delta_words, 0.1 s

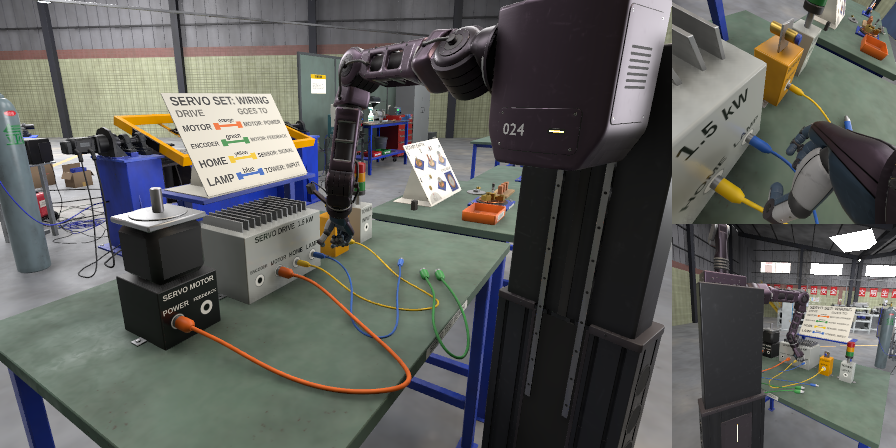R -28 383 1036, -44 89 -13, 51 36 78, 24, tips 13 14 90, 14 65 91, 5 37 63, -8 34 56, -18 33 50. Base. Camera 471, 0 29 96, 100 1 0

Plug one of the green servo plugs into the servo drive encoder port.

R near 1 tipaway 0 open 1t500500500i500500500m500500500r500500500l500500500 B461485500
